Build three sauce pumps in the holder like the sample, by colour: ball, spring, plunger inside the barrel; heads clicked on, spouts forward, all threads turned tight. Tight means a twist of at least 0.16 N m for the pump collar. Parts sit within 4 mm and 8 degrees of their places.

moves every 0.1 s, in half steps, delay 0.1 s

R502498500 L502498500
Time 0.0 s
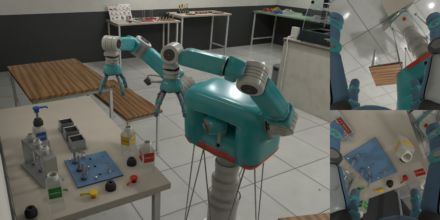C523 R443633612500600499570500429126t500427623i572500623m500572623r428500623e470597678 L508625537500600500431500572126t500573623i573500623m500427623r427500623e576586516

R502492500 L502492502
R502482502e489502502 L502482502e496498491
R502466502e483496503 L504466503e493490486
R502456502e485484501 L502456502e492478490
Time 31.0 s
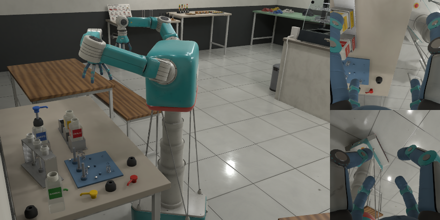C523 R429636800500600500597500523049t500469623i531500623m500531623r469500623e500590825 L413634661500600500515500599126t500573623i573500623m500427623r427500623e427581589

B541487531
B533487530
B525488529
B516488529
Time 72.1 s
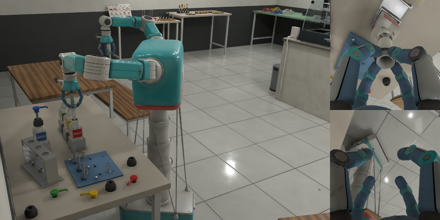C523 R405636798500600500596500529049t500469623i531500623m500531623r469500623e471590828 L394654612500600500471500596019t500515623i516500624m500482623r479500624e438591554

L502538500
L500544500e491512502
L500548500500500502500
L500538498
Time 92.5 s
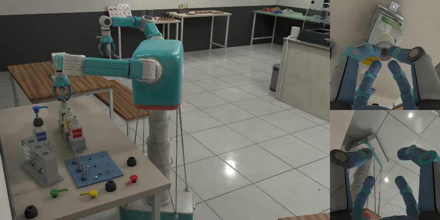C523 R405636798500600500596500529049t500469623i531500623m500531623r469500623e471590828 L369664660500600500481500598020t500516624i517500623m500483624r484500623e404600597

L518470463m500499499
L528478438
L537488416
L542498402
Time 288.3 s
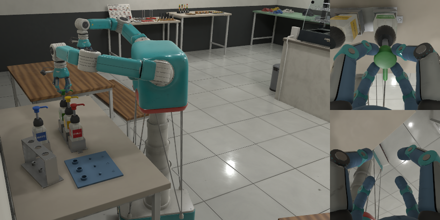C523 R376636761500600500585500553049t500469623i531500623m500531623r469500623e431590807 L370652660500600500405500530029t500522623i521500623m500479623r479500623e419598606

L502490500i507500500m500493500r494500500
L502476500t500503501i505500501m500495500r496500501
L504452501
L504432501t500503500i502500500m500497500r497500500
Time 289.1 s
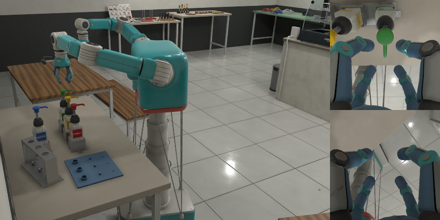C523 R376636761500600500585500553049t500469623i531500623m500531623r469500623e431590807 L373637661500600500405500530045t500529623i529500623m500471623r471500623e420590606

L551480528t500506500i506500500m500495500r494500500
L553482529t500502500i502500500m500498500r498500500
L553482529t500506500i506500500m500494500r494500500
L553482529t500502500i502500500m500497500r498500500
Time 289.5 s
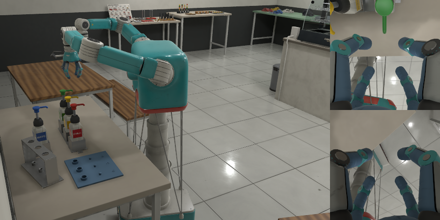C523 R376636761500600500585500553049t500469623i531500623m500531623r469500623e431590807 L384633667500600500405500530053t500534623i533500623m500467623r467500623e422585605

L546484525t500505500i505500500m500494500r495500500e507480505
L533488519m500496500r496500500
L518492510
Li502500500
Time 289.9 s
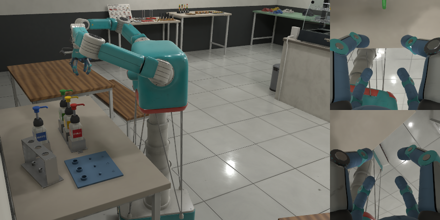C523 R376636761500600500585500553049t500469623i531500623m500531623r469500623e431590807 L393630672500600500405500530062t500538623i537500623m500462623r463500623e423581606

hold
hold
hold
hold
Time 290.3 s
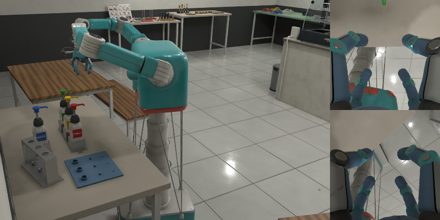C523 R376636761500600500585500553049t500469623i531500623m500531623r469500623e431590807 L394630672500600500405500530065t500539623i539500623m500461623r461500623e423581606

hold
hold
hold
hold
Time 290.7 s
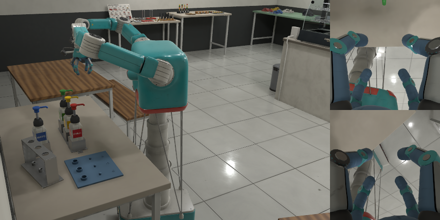C523 R376636761500600500585500553049t500469623i531500623m500531623r469500623e431590807 L394630672500600500405500530065t500539623i539500623m500461623r461500623e423581606

done
